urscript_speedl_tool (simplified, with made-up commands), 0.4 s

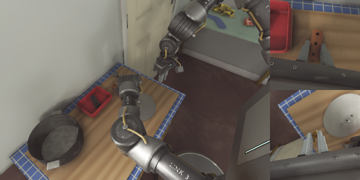R 148 542 511, 0 100 0, -75 0 -67, 13. L -91 674 546, -46 75 48, 72 0 70, 26. Base. Camera 706, 1 78 63, 100 -2 0

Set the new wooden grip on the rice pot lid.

right: speedl(in_tool([0.000, 0.000, 0.000, 0.00, 0.00, 0.00]), a=5)
right: rq_move(255)
left: speedl(in_tool([0.048, -0.001, -0.067, -0.03, 0.00, 0.03]), a=5)
left: rq_move(255)
set_base([0.000, 0.000, 0.000])
